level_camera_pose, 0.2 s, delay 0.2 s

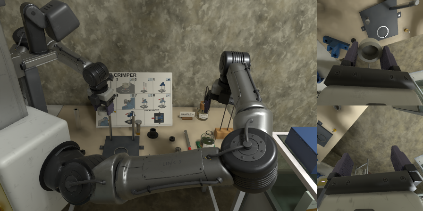R 238 404 637, 0 100 0, 90 0 -44, 94. L -204 525 812, 7 99 16, 90 0 -44, 55. Base. Camera 763, 3 52 85, 100 -6 0
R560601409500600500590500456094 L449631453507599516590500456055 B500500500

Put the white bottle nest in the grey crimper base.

L465638445507598516590500456045
